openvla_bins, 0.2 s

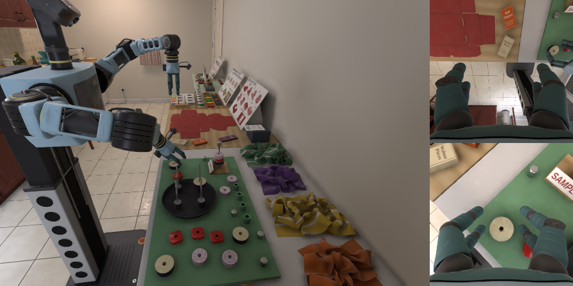R -182 67 962, 33 50 80, 79 31 -53, 58, tips 19 -37 131, 19 38 131, -19 38 131, -19 -38 131. L -210 -280 1071, -2 88 48, 14 48 -87, 112, tips 19 66 131, 19 -66 131, -19 -66 131, -19 66 131. Base. Camera 1444, 2 -88 -48

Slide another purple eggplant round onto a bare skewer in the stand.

128 135 131 128 128 128 103 128 128 128 128 127 128 128 127 128 128 129 128 128 128 128 128 128 128 255 128 128 128 128 128 128 128 128 128 128 128 128 128 128 128
